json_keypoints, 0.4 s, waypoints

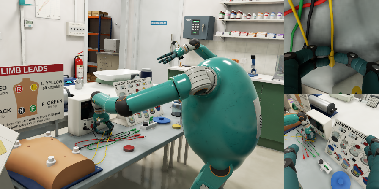R 388 -236 418, 70 51 -50, 59 -81 0, 126, tips 0 -75 146, 12 74 147, -12 74 147. L 562 134 2, -5 -25 -97, 95 30 -13, 6, tips 0 13 129, 12 -10 130, -12 -10 131. Base. Camera -238 1319 558, 43 -88 -21, -89 -45 6
{"right": {"points": [304.0, -297.2, 478.0, 345.0, -177.0, 418.0, 430.9, -295.2, 417.7], "thumb": [0.0, -74.9, 145.6], "index": [11.5, 73.6, 146.7], "middle": [-11.5, 73.6, 146.7]}, "left": {"points": [568.5, 164.4, 117.6, 574.1, 138.0, -0.1, 549.9, 130.4, 3.2], "thumb": [0.0, 12.6, 129.2], "index": [11.5, -9.7, 130.2], "middle": [-11.5, -10.5, 131.1]}, "base": [0.0, 0.0, 0.000]}

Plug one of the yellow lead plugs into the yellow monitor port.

{"right": {"points": [304.8, -298.7, 477.4, 345.1, -177.9, 418.1, 431.8, -295.5, 417.4]}, "left": {"points": [568.6, 164.7, 117.5, 571.4, 137.2, 0.3, 552.5, 131.2, 2.9], "thumb": [0.0, 9.1, 126.7], "index": [11.5, -6.2, 128.8], "middle": [-11.5, -6.1, 128.6]}, "base": [0.1, -0.2, 0.000]}
